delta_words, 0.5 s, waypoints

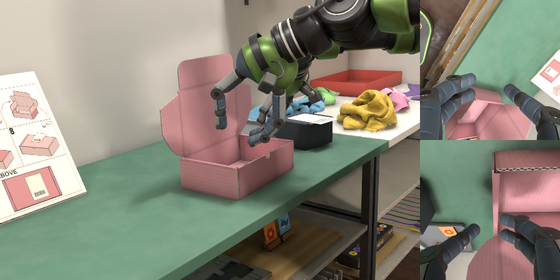R 133 259 1116, -36 87 33, -57 7 -82, 27, tips 0 -22 145, 12 22 147, -12 21 146. L 37 177 732, -39 88 27, -90 -42 10, 38, tips 0 28 146, 12 -27 147, -12 -27 146. Base. Camera 1189, -1 26 97, 100 6 0

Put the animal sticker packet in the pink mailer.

R up 59 away 158 tipnear 9 ccw 6 tipright 12 open 1t500500500i500500500m500500500 L right 0 tipaway 0 open 1t500500500i500500500m500500500 B500500500
